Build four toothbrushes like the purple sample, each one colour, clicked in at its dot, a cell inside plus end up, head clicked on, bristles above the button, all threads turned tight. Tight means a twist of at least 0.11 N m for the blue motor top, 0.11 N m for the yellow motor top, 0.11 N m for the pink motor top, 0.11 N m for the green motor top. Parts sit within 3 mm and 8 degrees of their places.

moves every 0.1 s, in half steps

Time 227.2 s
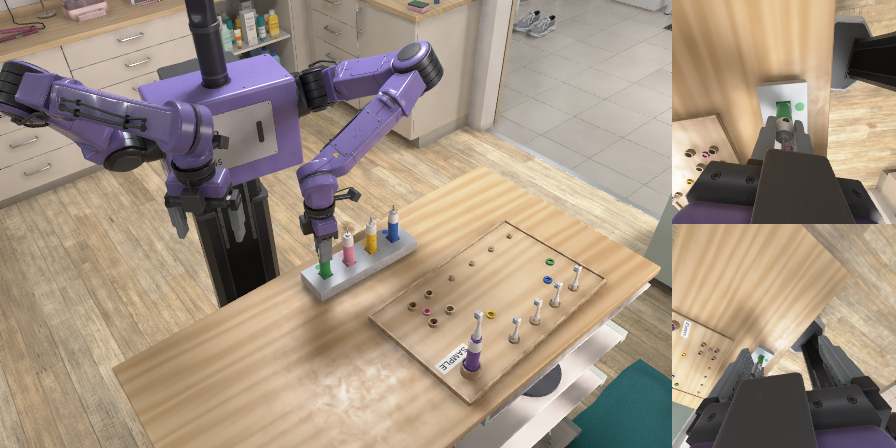C541 R438663435500600500401500513094e362608470 L483728486500600500477500597025e540637536

L500500500500654500500
L500500500500654500500e522546507
L500500500500652500500
L500500500500652500500e517544507
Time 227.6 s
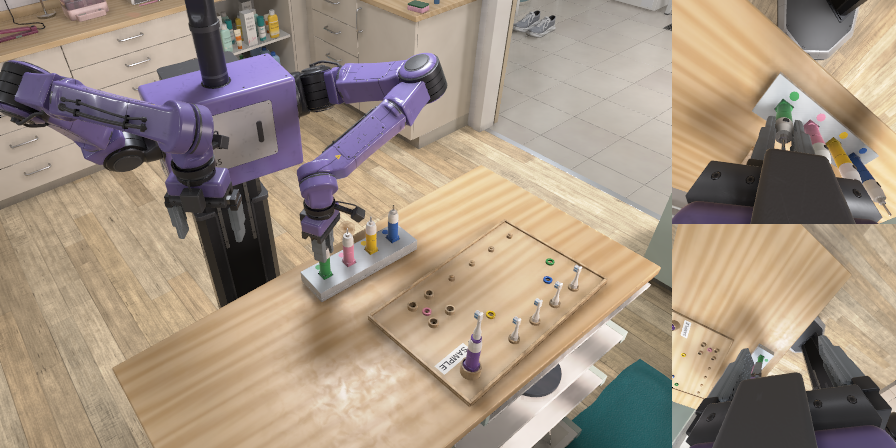C541 R438663435500600500401500513094e362608470 L483728486500600500554500584025e543644537

L500500500500648500500
L500500500500622500500
L500500500500588500500
L499500502500550500500
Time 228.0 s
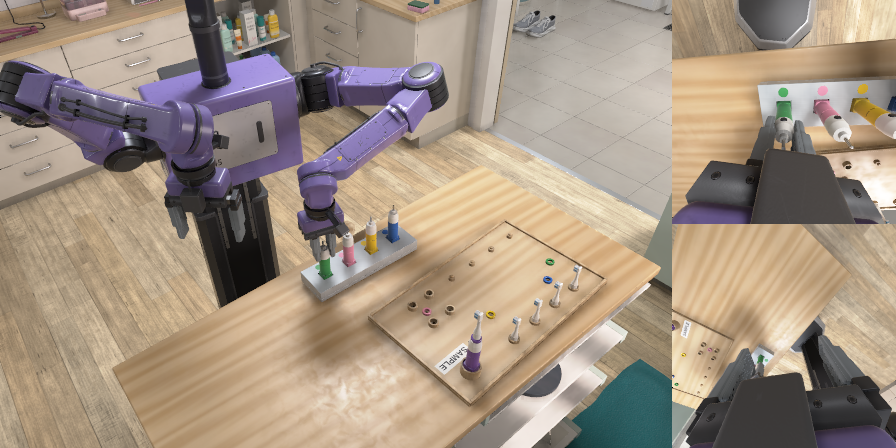C541 R438663435500600500401500513094e362608470 L483728486500600500595500532026e545649537

hold
hold
hold
hold
hold
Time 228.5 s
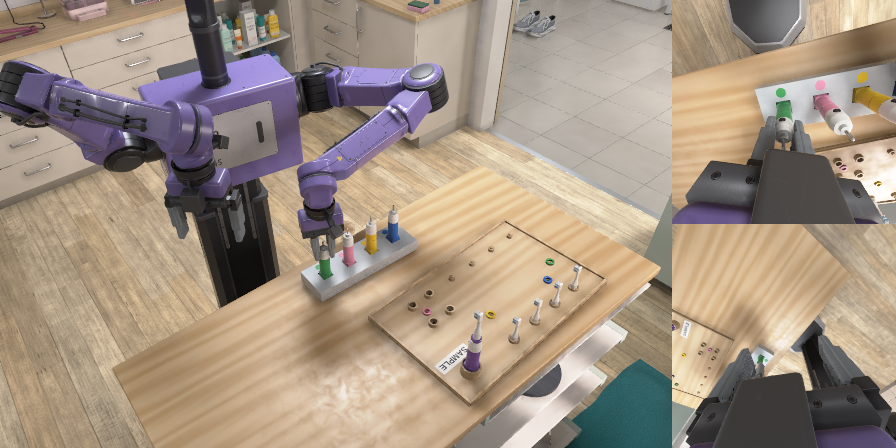C541 R438663435500600500401500513094e362608470 L483728486500600500597500523025e545650538

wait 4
L501500503500504500510
L501500503500504500508
hold
L499500502
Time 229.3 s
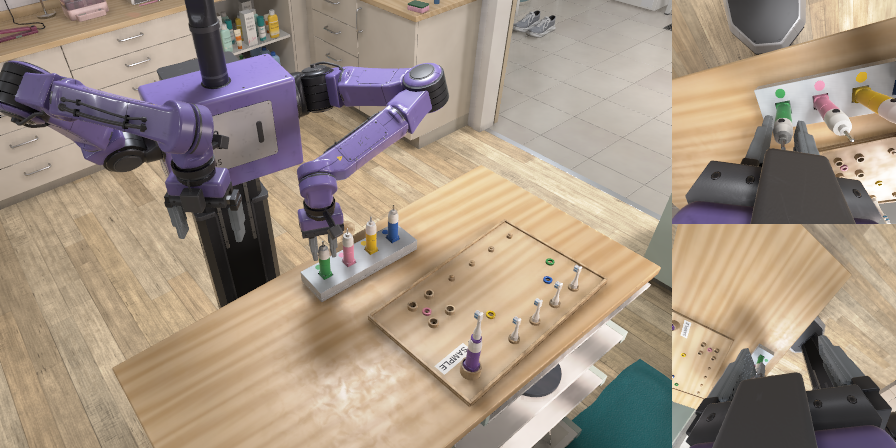C541 R438663435500600500401500513094e362608470 L483728486500600500598500521033e545650538

hold
hold
L500482500e501498503
L501458498e504484512
L509424497500496500500e503470521
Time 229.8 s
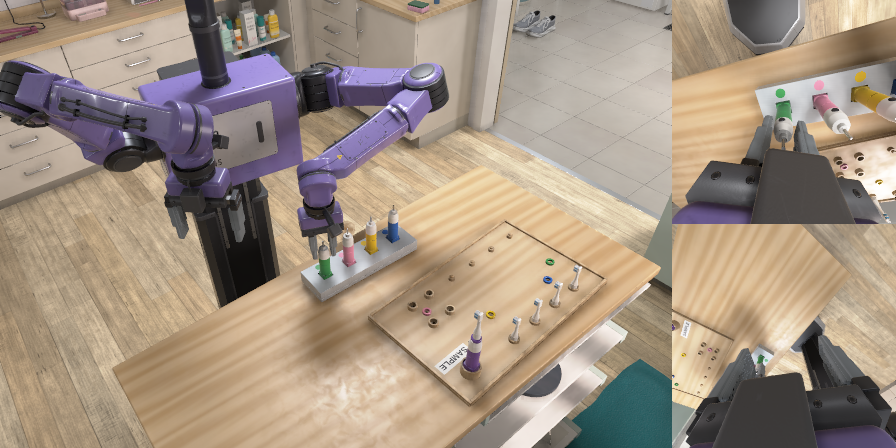C541 R438663435500600500401500513094e362608470 L483726486500600500598500521033e545649538

L521402490500494500500
L548400479500486500500
L574416465500480500500
L596456456500476500500
